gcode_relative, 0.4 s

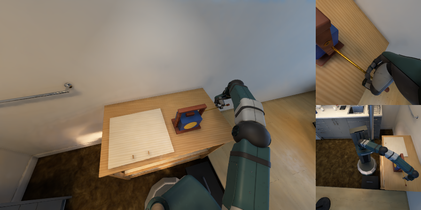R 628 395 164, -6 -45 -89, 39 81 -43, 0, tips 18 37 106, 19 51 108, 7 45 63. Base. Head 58 52. Camera -20 237 815, 33 52 -79, 85 -53 0

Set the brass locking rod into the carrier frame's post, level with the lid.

G91 G1 X-6.3 Y2.8 Z-1.0 A0.5 B-0.4 C-0.1 S0.4
